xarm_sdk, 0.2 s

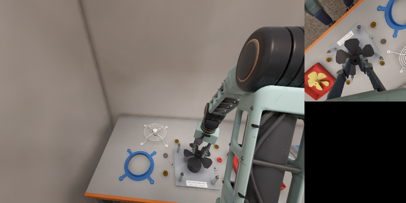R 419 -65 962, -1 0 -100, 37 93 0, 34. Base. Camera 7 144 1574, 81 9 -59, 11 -99 0
arm.set_servo_cartesian([419.3, -65.1, 961.5, -179.9, -0.4, 158.3])
arm.set_gripper_position(210)
base.move(0.0, 0.0, 0.0)

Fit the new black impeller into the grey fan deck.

arm.set_servo_cartesian([419.3, -65.1, 949.5, -179.9, -0.4, 158.3])
arm.set_gripper_position(165)
base.move(-0.2, 0.1, 0.0)
